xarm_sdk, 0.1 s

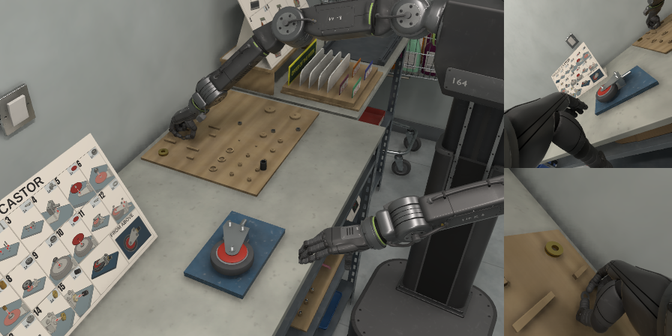R 266 -791 8, 0 0 -100, 27 -96 0, 4, tips 15 26 91, 15 49 91, 5 37 54, -8 34 49, -18 33 45. L 588 -168 116, 12 -26 -96, -41 87 -29, 81, tips 13 10 103, 18 -89 104, 3 -90 105, -11 -90 102, -24 -88 86. Base. Camera 1316 101 938, -68 -41 -61, -52 85 0
right.set_servo_cartesian([265.6, -791.5, 7.9, 179.9, 0.1, 15.4])
right.set_gripper_position(43)
right.move_thumb(14.7, 26.2, 90.8)
right.move_index(15.2, 49.1, 91.3)
right.move_middle(5.1, 36.6, 53.6)
right.move_ring(-8.2, 33.6, 49.0)
right.move_little(-17.8, 32.8, 44.6)
left.set_servo_cartesian([588.3, -168.2, 116.4, -163.0, -0.1, -154.9])
left.set_gripper_position(850)
left.move_thumb(12.6, 10.4, 103.3)
left.move_index(17.7, -89.1, 104.2)
left.move_middle(3.3, -89.6, 105.2)
left.move_ring(-10.5, -90.1, 102.1)
left.move_little(-23.7, -87.9, 85.7)
base.move(0.0, 0.0, 0.0)

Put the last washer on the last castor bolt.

right.set_servo_cartesian([265.3, -791.5, 14.8, 179.8, 0.1, 15.4])
right.set_gripper_position(0)
right.move_thumb(15.5, 33.1, 87.9)
right.move_index(16.3, 43.1, 88.0)
right.move_middle(5.1, 37.6, 53.4)
right.move_ring(-8.2, 34.6, 47.6)
right.move_little(-17.8, 33.8, 44.0)
left.set_servo_cartesian([588.3, -167.9, 116.5, -163.0, -0.1, -154.9])
base.move(0.1, 0.0, 0.0)
